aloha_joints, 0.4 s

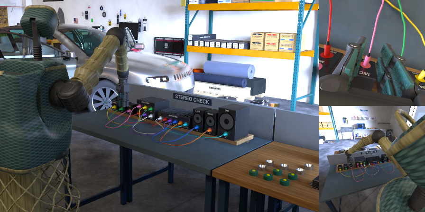R joints 125 -7 26 76 -22 -53 45, 854 68 116, 0 -1 -100, 19 98 -1, 30. Torso joints 668. Camera -1291 -1556 711, 83 51 -22, 53 -85 1
[2.190, -0.119, 0.447, 1.320, -0.379, -0.931, 0.786, 0.27, 0.668]

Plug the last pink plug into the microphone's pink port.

[2.318, -0.099, 0.492, 1.435, -0.358, -0.961, 0.819, 0.27, 0.667]
